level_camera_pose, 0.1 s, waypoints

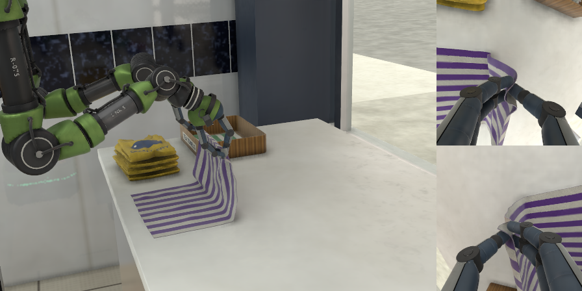R -13 448 1361, 33 94 8, -93 34 -17, 0, tips 0 -5 146, 12 5 147, -12 4 148. L -93 449 1619, 32 94 11, 87 -33 37, 0, tips 0 6 145, 12 -2 146, -12 -5 147. Base. Camera 644, -2 30 95, 100 5 0
R497612590533594508407534483000t500500500i500500500m500500500 L477612655532594511587467537000t500500500i500500500m500500500 B500500500

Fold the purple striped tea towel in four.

R502612592536593508408537484000t500527484i500481490m500477488 L482613657531594511587467537000t500477487i500519490m500519490
